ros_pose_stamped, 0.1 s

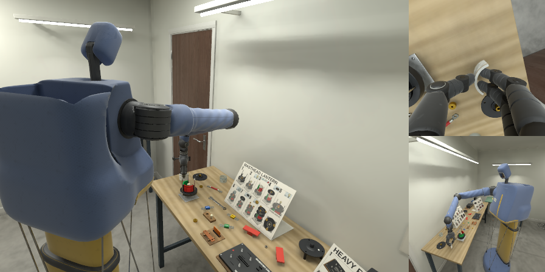R 793 -54 922, 6 2 -100, 91 41 6, 5, tips 0 -14 176, 15 14 178, -15 11 178. Base. Camera -682 -696 1780, 90 30 -32, 32 -95 3
pose: {position: {x: 0.7931, y: -0.0536, z: 0.9218}, orientation: {x: 0.544, y: 0.839, z: 0.025, w: 0.017}}
gripper: {position: 0.0046}
thumb: {thumb_x: 0.0000, thumb_y: -0.0143, thumb_z: 0.1761}
index: {index_x: 0.0152, index_y: 0.0143, index_z: 0.1779}
middle: {middle_x: -0.0152, middle_y: 0.0115, middle_z: 0.1776}
base: {forward: 0.0000, left: 0.0000, turn_left: 0.000}

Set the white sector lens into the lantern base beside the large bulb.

pose: {position: {x: 0.7930, y: -0.0538, z: 0.9393}, orientation: {x: 0.544, y: 0.839, z: 0.025, w: 0.017}}
gripper: {position: 0.0000}
thumb: {thumb_x: 0.0000, thumb_y: -0.0061, thumb_z: 0.1722}
index: {index_x: 0.0152, index_y: 0.0079, index_z: 0.1759}
middle: {middle_x: -0.0152, middle_y: 0.0044, middle_z: 0.1749}
